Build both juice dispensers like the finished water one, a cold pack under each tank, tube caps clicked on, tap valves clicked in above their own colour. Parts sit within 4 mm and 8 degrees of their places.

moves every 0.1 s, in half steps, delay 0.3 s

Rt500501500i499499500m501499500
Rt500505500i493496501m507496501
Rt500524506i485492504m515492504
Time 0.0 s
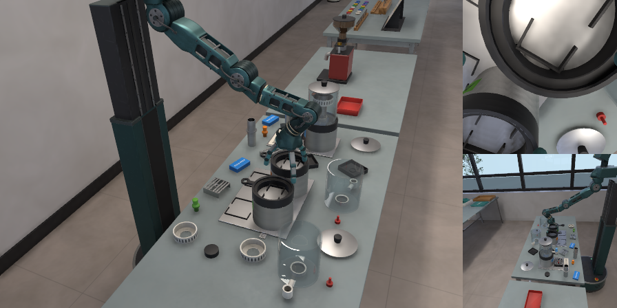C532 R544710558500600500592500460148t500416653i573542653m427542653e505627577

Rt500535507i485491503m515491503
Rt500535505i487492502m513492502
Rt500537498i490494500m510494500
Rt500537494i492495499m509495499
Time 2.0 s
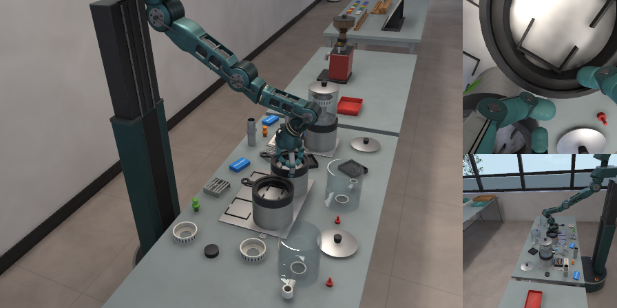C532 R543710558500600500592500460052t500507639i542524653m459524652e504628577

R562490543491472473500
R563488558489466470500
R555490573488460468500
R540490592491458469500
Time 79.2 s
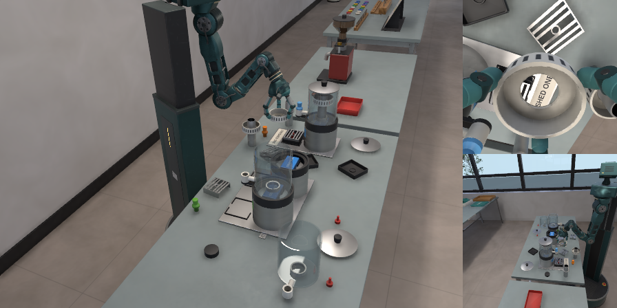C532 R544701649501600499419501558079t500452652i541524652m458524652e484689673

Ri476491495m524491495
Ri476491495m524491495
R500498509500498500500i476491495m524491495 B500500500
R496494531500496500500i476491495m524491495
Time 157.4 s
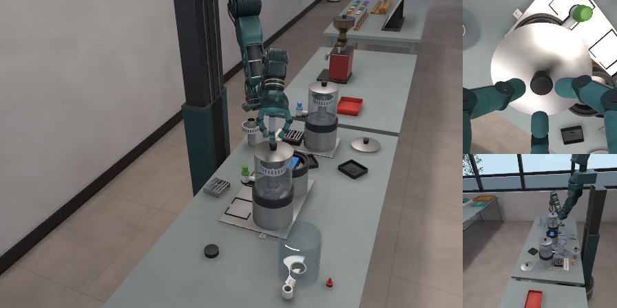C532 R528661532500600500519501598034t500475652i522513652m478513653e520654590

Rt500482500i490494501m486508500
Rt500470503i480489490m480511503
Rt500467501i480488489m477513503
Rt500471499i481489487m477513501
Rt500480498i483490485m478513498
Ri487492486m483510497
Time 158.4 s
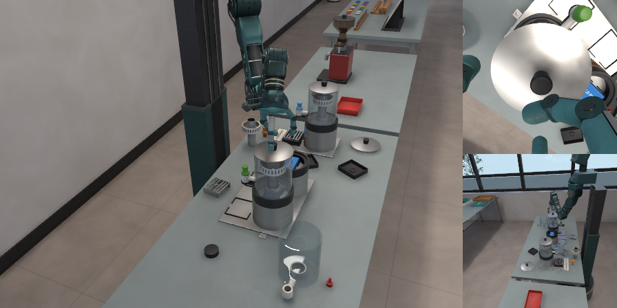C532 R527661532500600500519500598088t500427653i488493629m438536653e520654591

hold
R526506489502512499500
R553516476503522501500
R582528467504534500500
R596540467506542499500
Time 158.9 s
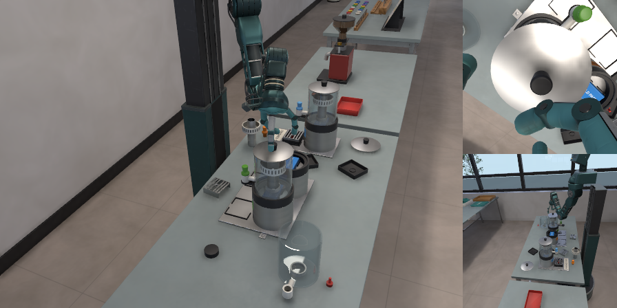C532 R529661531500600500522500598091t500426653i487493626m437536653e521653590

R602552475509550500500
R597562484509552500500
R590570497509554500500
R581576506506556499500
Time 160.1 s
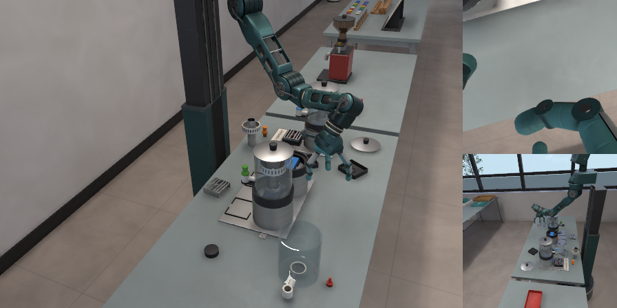C532 R576700533509599508596490526091t500426653i487493626m437536653e547641585

R540552556498562496500
R536548558501564497500
R533544562502564499500
R530538563503566501500
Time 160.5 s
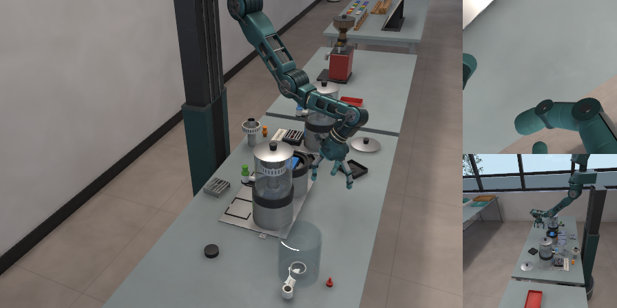C532 R585713544513599502598488484091t500426653i487493626m437536653e551641588

R524534566502568504500
R521528568505568506500
R518524571506566508500
R517518574509566509500
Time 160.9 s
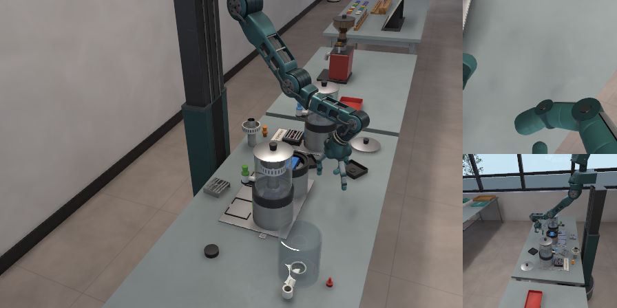C532 R591721557512599497581489442091t500426653i487493626m437536653e553642592

R510514578511566512500
R506510578513566513500
R497508578513566513500
R491508579512566514500
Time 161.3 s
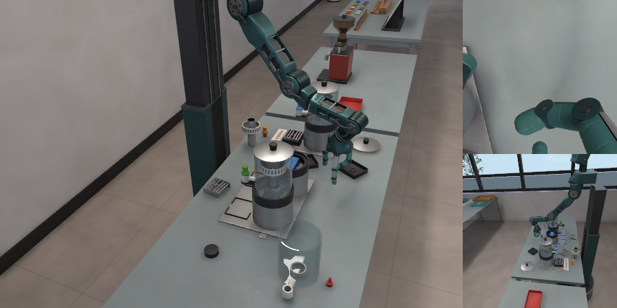C532 R595725575502600500540499409091t500426653i487493626m437536653e552646597

R480510575512566514500
R469512572512566514500
R458512568511566512500
R449512564508566512500
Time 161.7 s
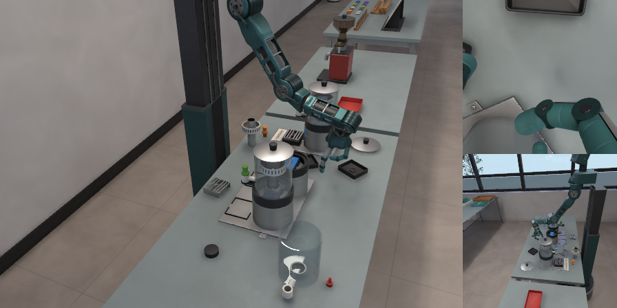C532 R593727589495600508500508400091t500426653i487493626m437536653e545653605

R443514560508566512500
R439516558507566510500
R440520550506560508500
R445526541505552506500
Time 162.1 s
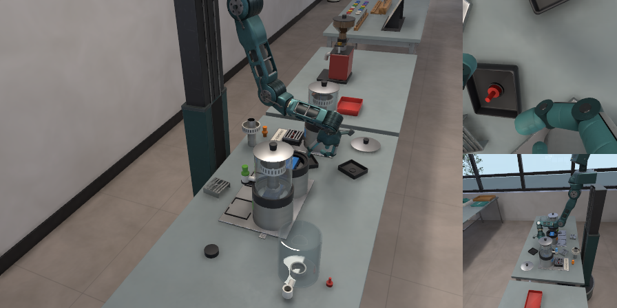C532 R583730603492598517454512412091t500426653i487493626m437536653e529662617

R463536525503536505500
R481540512501518502500
R495528503
R497510499500500500500
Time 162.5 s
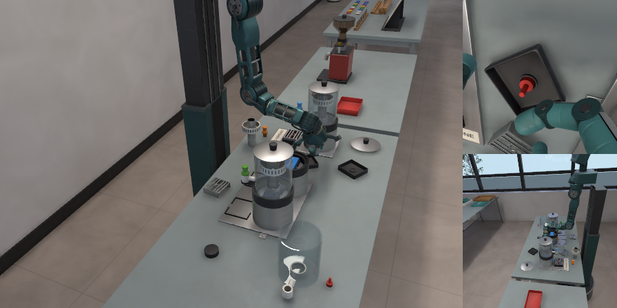C532 R573735612495597523425512435091t500426653i487493626m437536653e514665629

hold
hold
R500514500
R502528499
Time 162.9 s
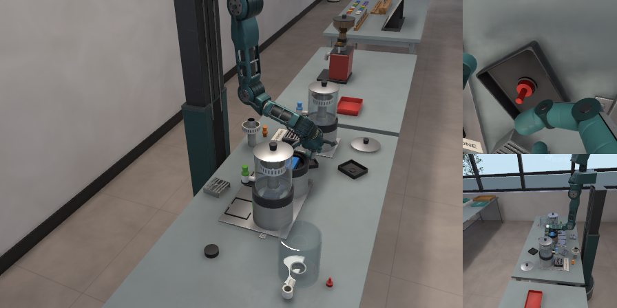C532 R572738612495597523424512437091t500426653i487493626m437536653e513665629

R502534499
R502530499
R500526500
R500520500
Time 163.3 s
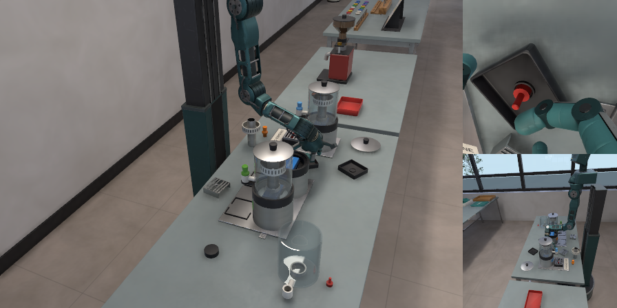C532 R572743612495597523424512436091t500426653i487493626m437536653e515665628

hold
hold
R500500500
hold
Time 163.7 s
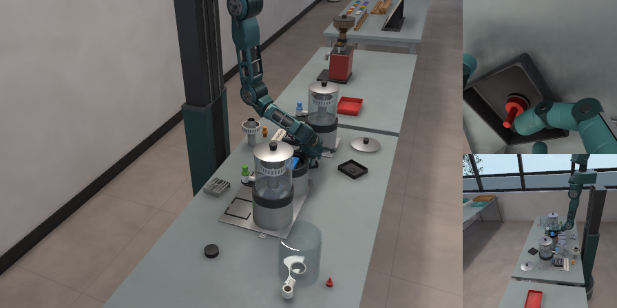C532 R572747612495597523424512436091t500426653i487493626m437536653e516665626

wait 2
Rt500512500m511494500
hold
Rm511494500
hold
Rt500504500m508495499
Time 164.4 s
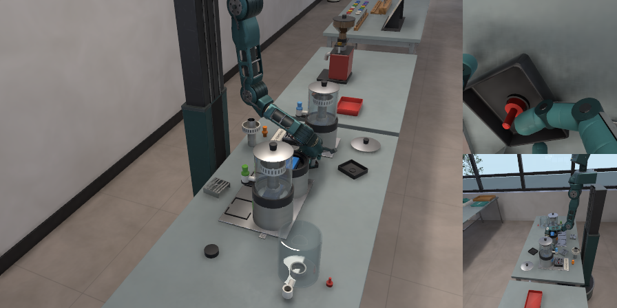C532 R572747612495597523424512436082t500433653i487493626m443533653e516665626

Rt500506500m511494499
Rt500508499m513493498
Rt500510499m514492499
Rt500514499m514492499
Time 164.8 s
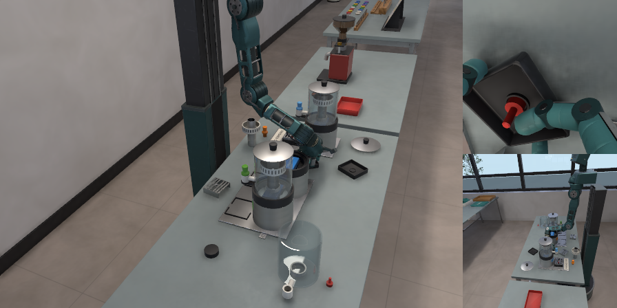C532 R572747612495597523424512436076t500436652i487493626m448530652e516665626

Rt500518499m515492500
hold
hold
R500474500
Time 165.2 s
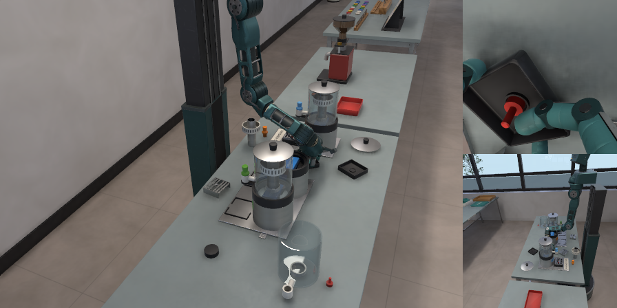C532 R572747612495597523424512436075t500436652i487493626m449529652e516665626

R498444501500502500500
R490414498498512501500
R478400496497522504500
R465394489496528504500
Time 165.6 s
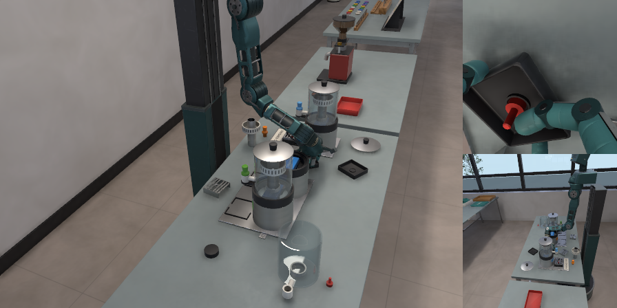C532 R572743612495597523424512436075t500438651i487493626m448530652e514665628

R456396484497532504500
R447402475498536505500
R441410467498540505500
R434422457501542506500
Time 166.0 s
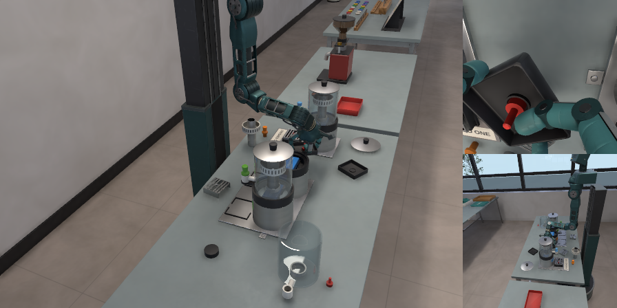C532 R566721610498598521413509451075t500438651i487493626m448530652e506665636

R425432450501544506500
R417444446499546507500
R411454444498548505500
R405466445498552505500
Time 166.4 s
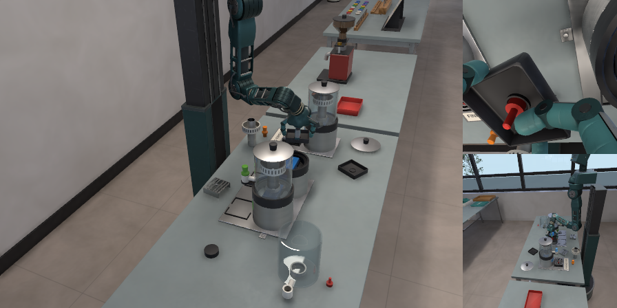C532 R555706603501598521403507475075t500438651i487493626m447530652e505664642

R401476447496554504500
R397488451494556505500
R394498455493556504500
R392510456495558503500
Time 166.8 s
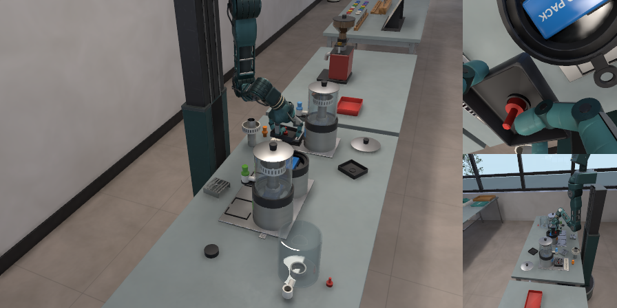C532 R536697592506598519401504510075t500438651i487493626m447530652e509664644

R393520458495558503500
R395534461496556502500
R399546464498554501500
R403556464497552499500
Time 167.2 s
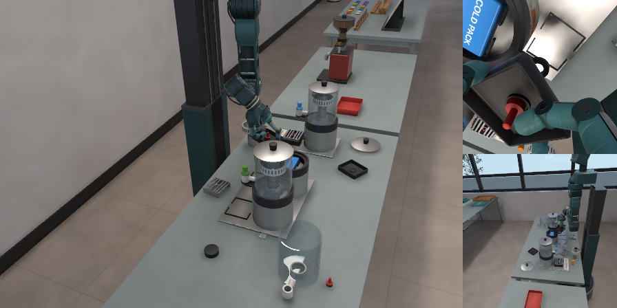C532 R516697583512599512412504548075t500438651i487493626m447530652e514665642

R408564464497552499500
R416572462497550499500
R422578461498548496500
R431584457498546496500
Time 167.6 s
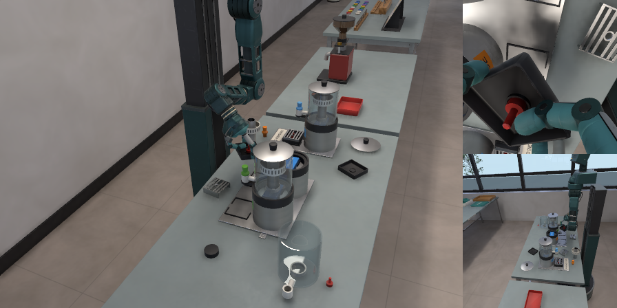C532 R496706576516599505436506577075t500438651i487493626m447530652e514665637

R438586453496546497500
R448588450496544497500
R461586450496542496500
R498566452498532496500
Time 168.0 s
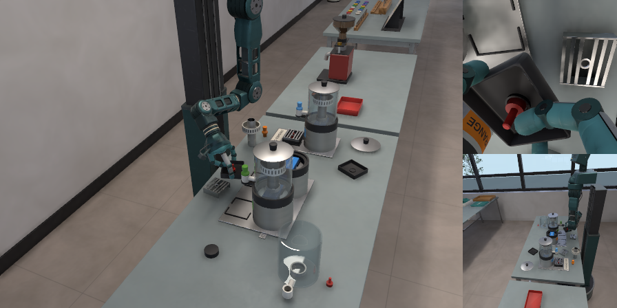C532 R481722567520598499465508593075t500438651i487493626m447530652e509665631

R534544456499520498500
R561526460
R570518465
R563510470
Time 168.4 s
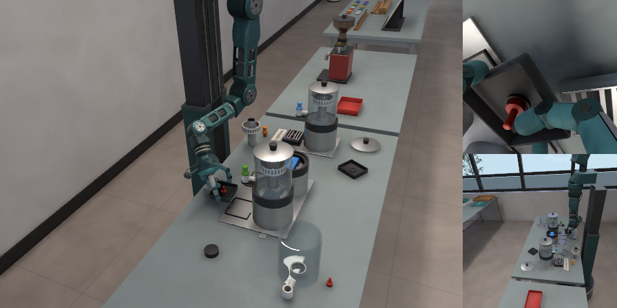C532 R477737557522597492490510599075t500438651i487493626m447530652e505665626

R547506478498500501500
R524502490
hold
R500500500
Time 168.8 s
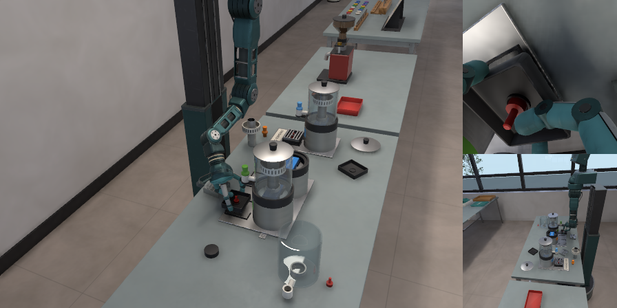C532 R490740550522597492492510599075t500438651i487493626m447530652e507665627

hold
R500500500499500498500
R499504498496500496500
R499508498489498492500
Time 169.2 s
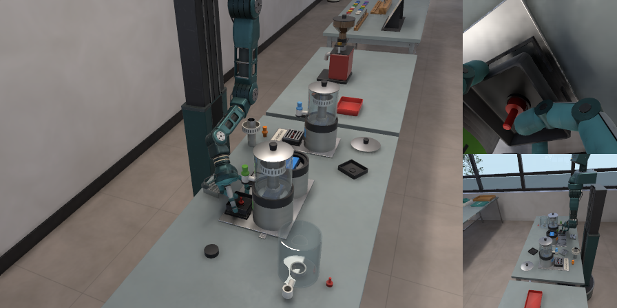C532 R492741549521597491492511599075t500438651i487493626m447530652e508665627

R497510499487498488500
R497508499487498488500
R496508497492500493500
R499510498
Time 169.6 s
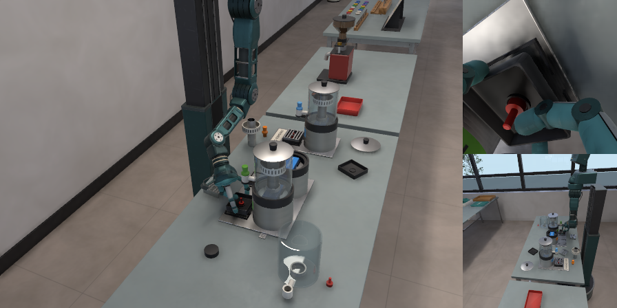C532 R492742549527595486492517598075t500438651i487493626m447530652e507665627

R500508500
R501504502
R498502505
R498502510
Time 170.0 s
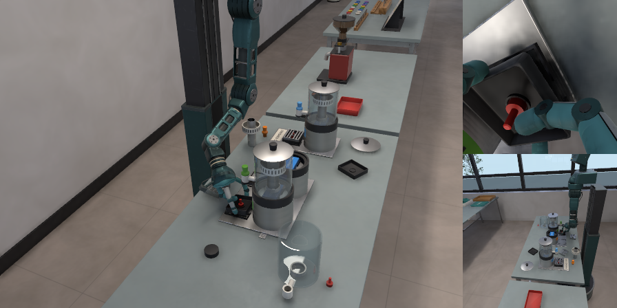C532 R492744549529594482492521598075t500438651i487493626m447530652e506665626

R499502507506500504500
R500504500514500506500
R502506495515500508500t500501501m503498500
R502508495512500505500t500505501m506497501
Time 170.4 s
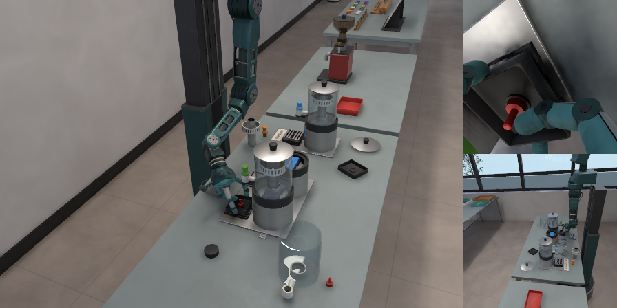C532 R491744550529594483493519598075t500438651i487493626m447530652e506665626

Rt500510501m508495501
Rt500517499m511494500
Rt500517499i500500501m515492500
Rt500517498m518490499
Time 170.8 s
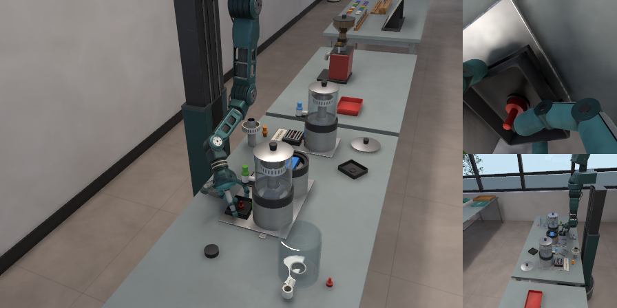C532 R491745549525596491492511599076t500438652i487492626m447531652e505665624

Rt500510500i500500502m507496501
Rt500506501m503499502
Rt500503502m498501502
Rt500499501m495503501
R503502501t500496500i501501500m493504500
Rt500493499i501501499m495503498
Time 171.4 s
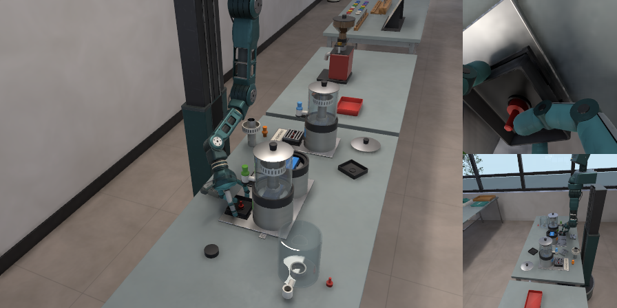C532 R491745549525596491492511599077t500440653i486492627m444532654e505665624

Rt500492499i501501499m500500499
Rt500499499m502499499
Rt500503500
Ri502501502m501499500
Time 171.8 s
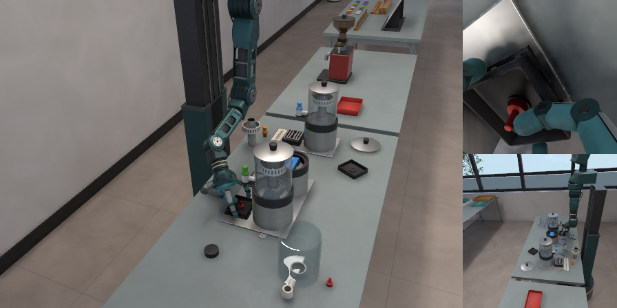C532 R491745549525596491492511599086t500432652i487492625m439535653e505665624

Rt500502500i502501503
Ri502501504
Ri501501505
R498498501
R493482504
R486466507i501500501
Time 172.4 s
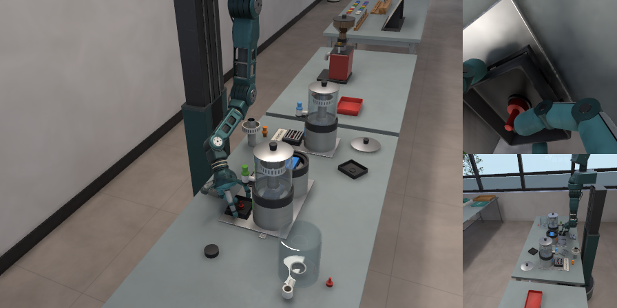C532 R492745549525596491492511599082t500436652i487492627m441534653e506665624

R471470513i500500498
R458484519t500497500i499500497
R454494519t500496501
R457496517
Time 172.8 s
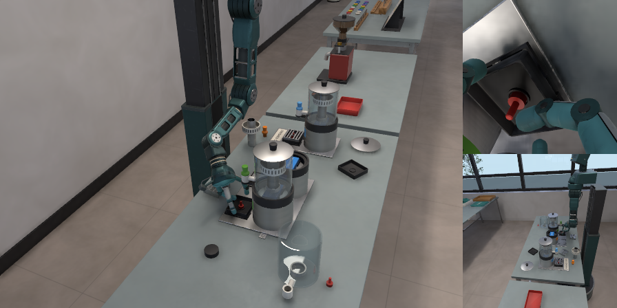C532 R489740551525596491492511599081t500436652i487493629m441534653e506665626

R465498515t500498500i500500499m499500500
R473498514
R484498508
hold
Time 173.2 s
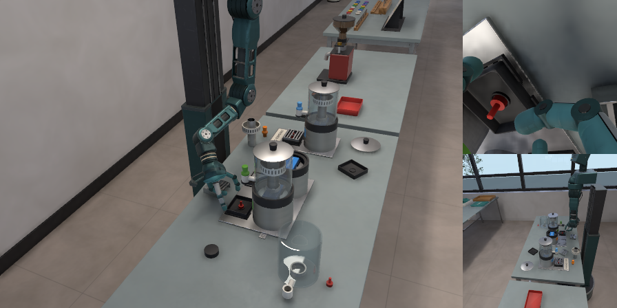C532 R480739554525596491492511599085t500432653i487492627m441534653e504665625

hold
hold
hold
R504474500500496500500t500511500i516509515m510494500
R512444501500494500500t500505500i560535527m505497500
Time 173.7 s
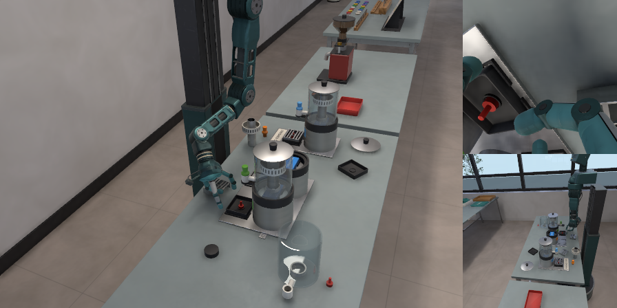C532 R478739555525596491492511599085t500431652i487492626m440534653e504665625

R516416501500492500500t500497500i564537524m498501500
R519402502500490500500t500487500i557533509m489506500
R520392499500490500500t500484500i537521499m486508500
R520390499502490499500t500487500i524514497m486508499
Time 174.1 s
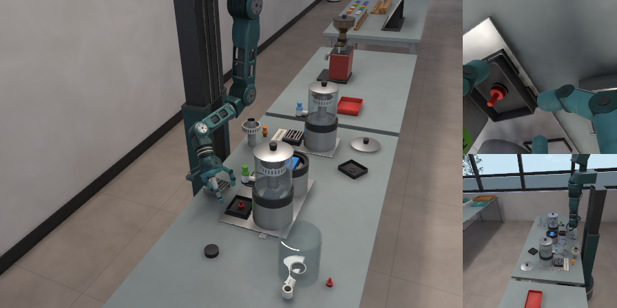C532 R480729555525596492489511599094t500436653i532519654m445532653e506665627

R521390496501488497500t500492500i513508498
R522390495499488498500t500495500
R527392495498486501500i502501500
R529392496498486501500
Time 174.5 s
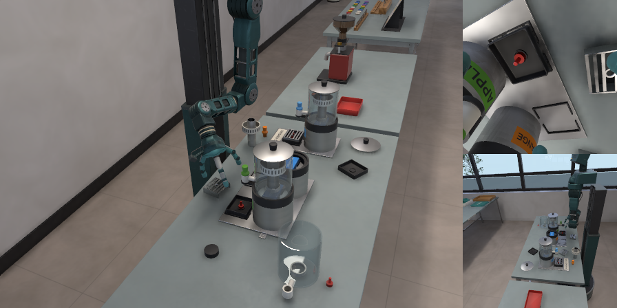C532 R484707555526596494481511598148t500418653i571541652m428542652e506665627

R537394497498482501500
R544396498496478502500
R555404499495474503500
R567412500492472502500
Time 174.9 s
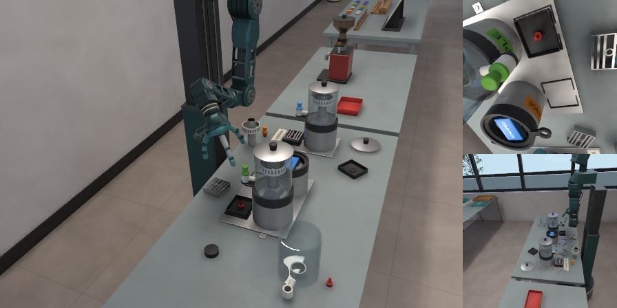C532 R490685555525597495471513595148t500415653i573542652m427542652e503664621

R581426501492466502500
R594438504492462502500
R602452507491460500500
R607464508491460500500
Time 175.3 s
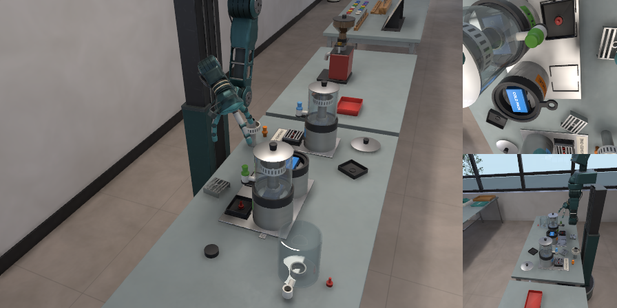C532 R503666555523597494452516586148t500415653i573542652m427542652e501663613

R610478514491458500500
R610488518492456502500
R611498524495454503500
R609504530496454504500
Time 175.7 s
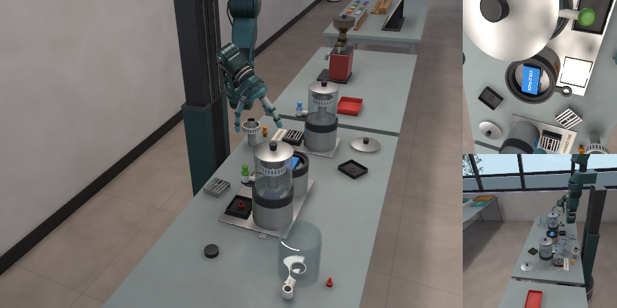C532 R525658557523597495430520568148t500415653i573542652m427542652e505661607

R601512532496456506500
R594514531497460508500
R577514528499466507500
R561510523500474504500
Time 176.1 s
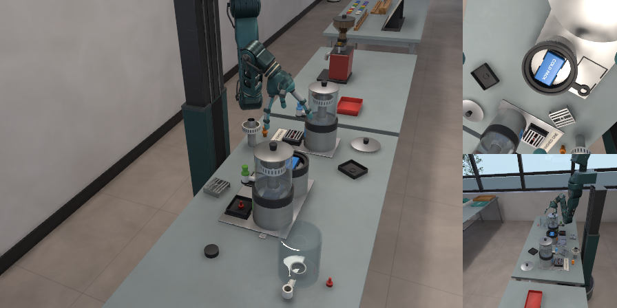C532 R546659563520598499411519541148t500415653i573542652m427542652e514661606

R533506512498486501500
hold
hold
R498500501502500499500
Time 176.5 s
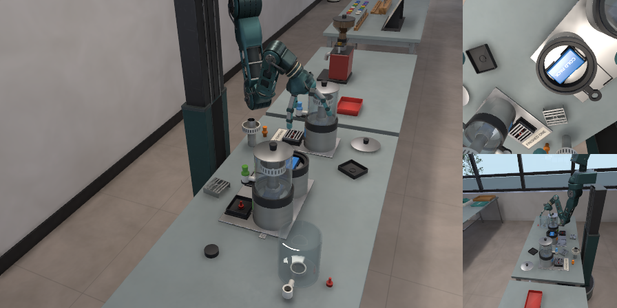C532 R559661567515599501404515524148t500415653i573542652m427542652e520661606

hold
hold
B496500500
B489500500
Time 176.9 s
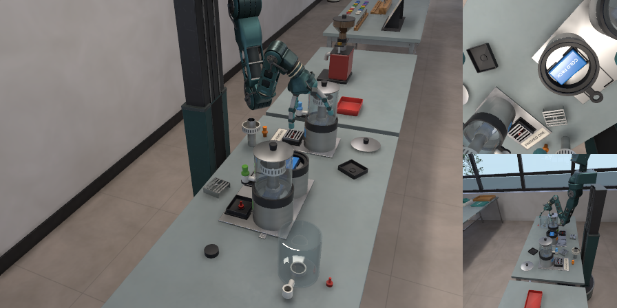C532 R559661567516599501404515523148t500415653i573542652m427542652e520661606

B479500500
B471500500
B462500500
B455500500
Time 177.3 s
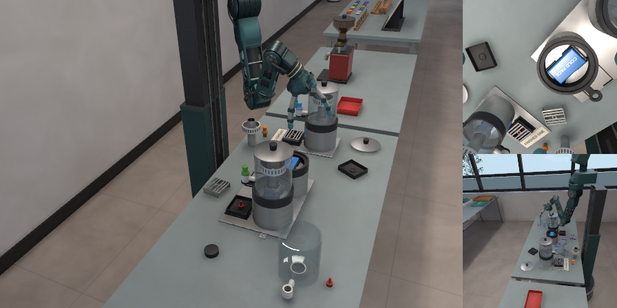C532 R555661569515599501404515524148t500415653i573542652m427542652e516661608

B448500500
B443500500
B437500501
B433500501
